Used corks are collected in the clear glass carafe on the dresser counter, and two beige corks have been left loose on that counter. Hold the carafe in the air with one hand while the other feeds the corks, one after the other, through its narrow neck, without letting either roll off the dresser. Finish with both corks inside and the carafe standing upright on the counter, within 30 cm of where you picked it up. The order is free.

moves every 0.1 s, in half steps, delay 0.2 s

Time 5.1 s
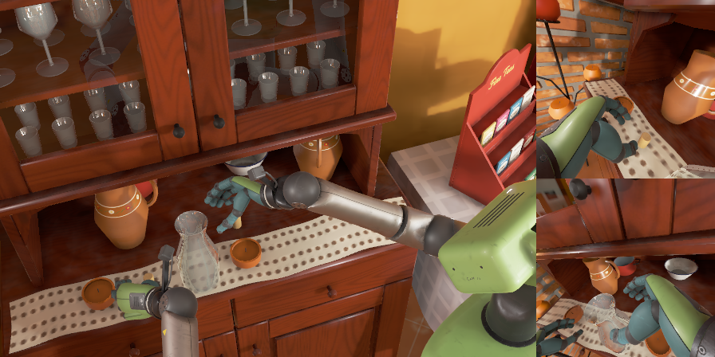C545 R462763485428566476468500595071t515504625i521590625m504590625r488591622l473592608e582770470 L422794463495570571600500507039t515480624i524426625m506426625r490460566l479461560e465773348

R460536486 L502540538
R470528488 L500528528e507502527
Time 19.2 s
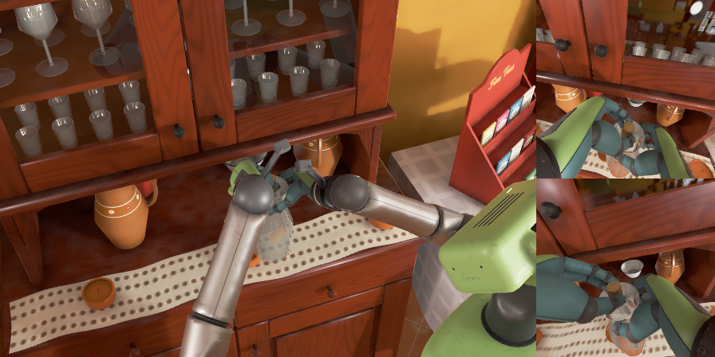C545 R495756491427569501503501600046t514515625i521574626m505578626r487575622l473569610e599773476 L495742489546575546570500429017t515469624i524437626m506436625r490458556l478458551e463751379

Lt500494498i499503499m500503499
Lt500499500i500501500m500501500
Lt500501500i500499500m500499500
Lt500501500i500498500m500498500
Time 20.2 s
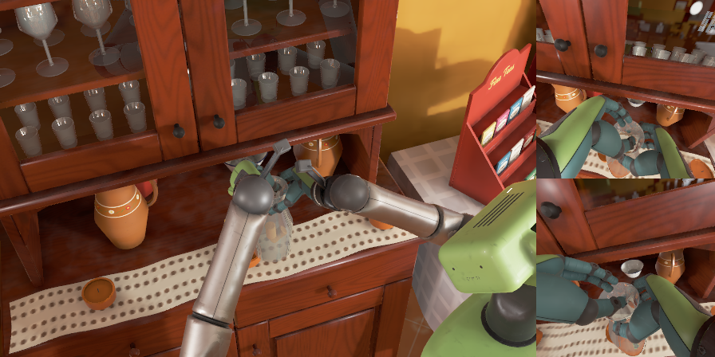C545 R495756491427569501503501600046t515515625i521574626m505578626r487575622l473569610e599773476 L495742489547575546570500429026t514473624i524433626m506432625r490458556l478459551e463751379

L499498498
L495492493r500500502l500500502
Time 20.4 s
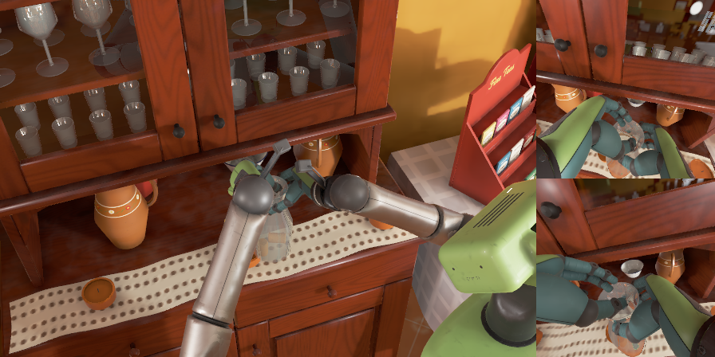C545 R495756491427569501503501600046t515515625i521574626m505578626r487574622l473569610e599773476 L495742489547575546570500429028t514475624i524431626m506431625r490460559l478460553e463751379

R502500499 L488486486499498498500r500500502
R504500500 L480484476503496497500r500500502l500500502
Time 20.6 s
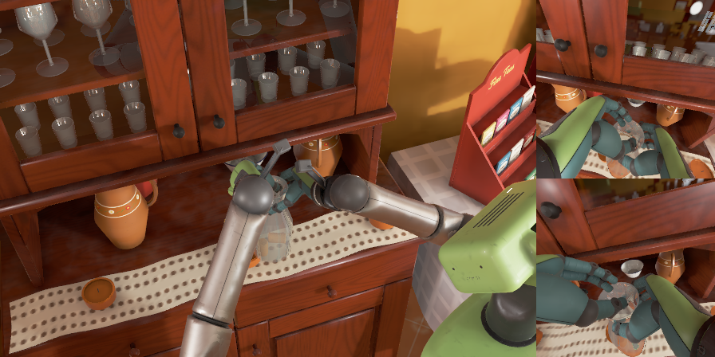C545 R495756491427569501503501600046t515515625i521574626m504578626r487574622l473569610e599773476 L495742489547575546570500429029t515475624i524431626m506431625r490460562l478460555e463751379

R512504504 L469482461507494495500r500500502e479500459
R525512509 L458478448508492493500r500500502l501500502e474502441
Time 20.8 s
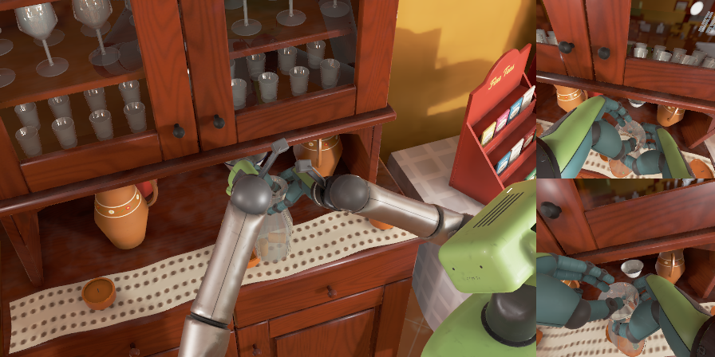C545 R495757491427569501503501600046t515515625i521574626m505578626r487574622l473569610e599773476 L493740488547575547571500429029t515475624i524431626m506431625r490460563l478461557e463750378

R536524514 L449476438511488489500t500506500i500495500m500495500
R542536520501500497500 L448478435513486488500t500511500i500490500m500489500
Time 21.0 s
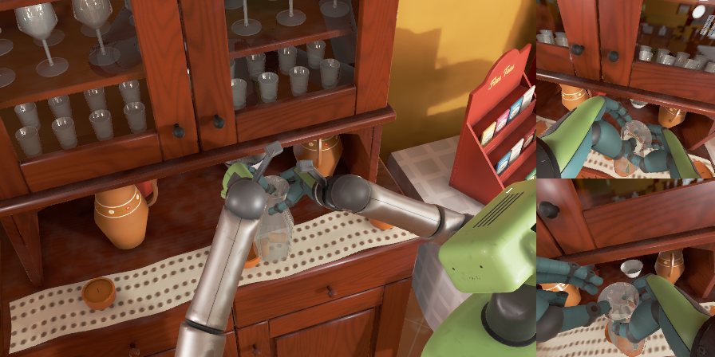C545 R496757491427569501503501600046t516515625i521574626m505578626r487574622l473569610e600774476 L490739484547573549572500431029t515475624i524431626m506431625r490460564l478460558e461750374

R540540519 L451480436511488489500t500516500i500485500m500485500l500500501
R532542515e551512499 L457482446510490492500t500516500i500485500m500485500
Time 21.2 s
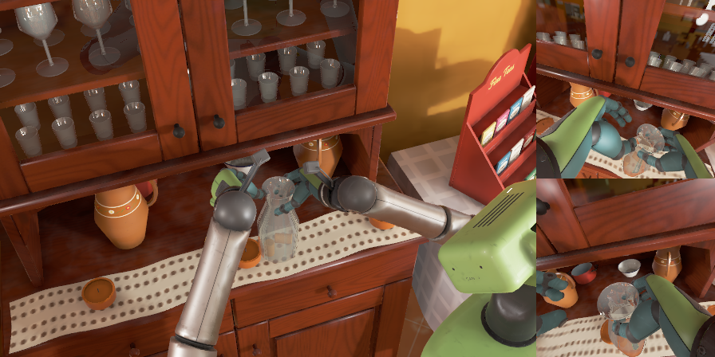C545 R500760493427569501503501600046t516515625i521574626m505578626r487574622l473569610e605776476 L485736477547569554575500434031t515476624i524430626m506430625r490460566l479461559e458751367

R522538511 L467486460508492493500
R511530506 L478490472505494496500t500505500
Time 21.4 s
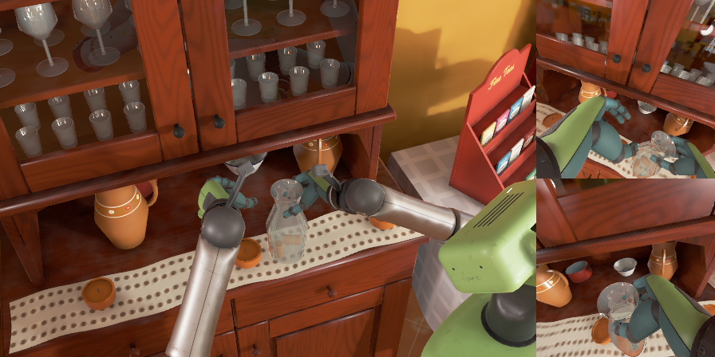C545 R505765496428569502503500600046t516515625i521574626m504578626r487574622l473569610e613778476 L478733469547564561579500439055t515488625i524418626m506418625r490460566l479461559e455753356

R503518503 L490494485
R501510502 L496498495502500499500
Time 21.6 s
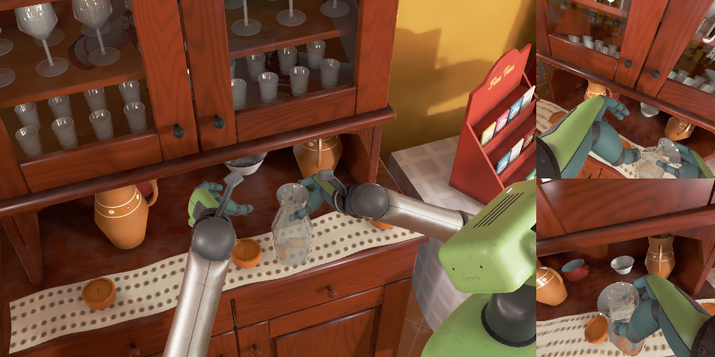C545 R507769496428569502503500600046t516515625i521574626m505578626r487574622l473569610e615779475 L475732466547562563580500441067t515494625i524412626m506412625r490460566l479461560e455753353

R501504502t503547483r501495499
hold
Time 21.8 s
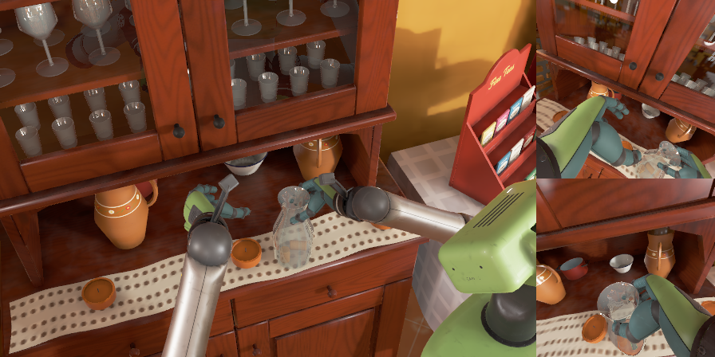C545 R507771497428569502503500600046t516515625i521574626m504578626r487574622l473569610e617780475 L474731464546561564581500442070t515496625i524411626m506411625r490460566l478461560e455753351

hold
R500502500t500525495i500487497m499490497r500497500
